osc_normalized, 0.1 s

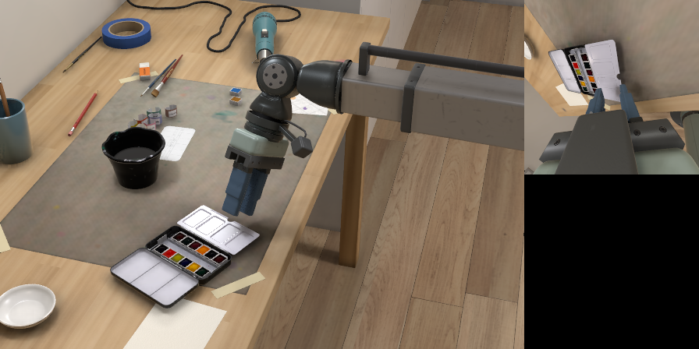R 644 -516 804, 46 19 -87, -80 -32 -50, 30. Camera 1116 471 1634, -38 -73 -58, -88 47 -1

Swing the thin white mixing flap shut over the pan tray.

[0.005, 0.003, -0.032, 0.000, 0.000, 0.000, 0.35]
